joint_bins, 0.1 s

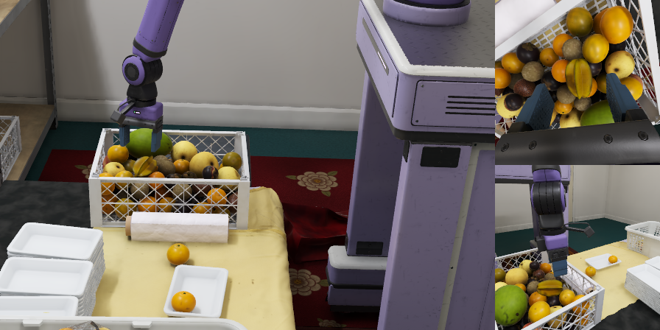R joints 1 85 -7 77 34 20 73, 875 -115 191, 3 7 -100, 96 -29 1, 70. Camera 681 1688 1055, -4 -89 -45, -100 2 5

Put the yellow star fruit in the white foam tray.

143 133 141 125 126 124 113 190
